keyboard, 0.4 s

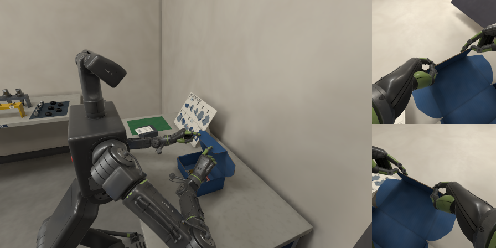R 152 583 775, 58 31 75, 19 -95 25, 0, tips 33 78 94, 29 105 123, 6 40 64, -10 38 59, -22 38 55. L 81 579 932, 95 31 -7, -31 95 3, 0, tips 32 -78 94, 28 -101 124, 6 -40 64, -9 -38 59, -22 -37 54. Base. Camera 1569, 2 45 89, 100 -5 0

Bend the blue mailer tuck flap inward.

R> a22 f22 s17 k10 q1 j7 index 0 2 0 L> a27 f21 s6 i1 j12 index 1 -6 -2
